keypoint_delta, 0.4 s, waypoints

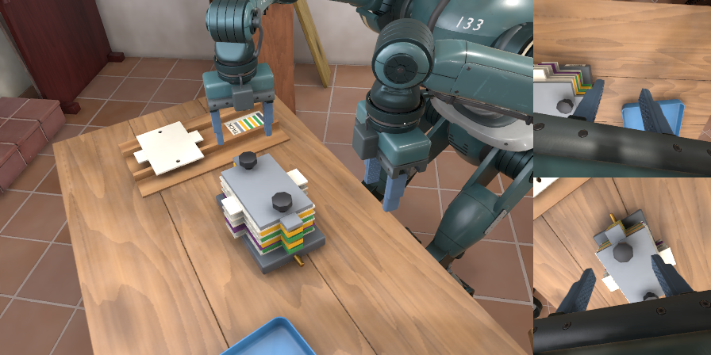R -72 477 632, -1 100 1, 97 1 22, 78. L 135 448 444, 0 100 0, 27 0 -96, 49. Base. Camera 671, -4 68 73, 100 7 0

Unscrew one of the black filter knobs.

R500565501528500520475499476
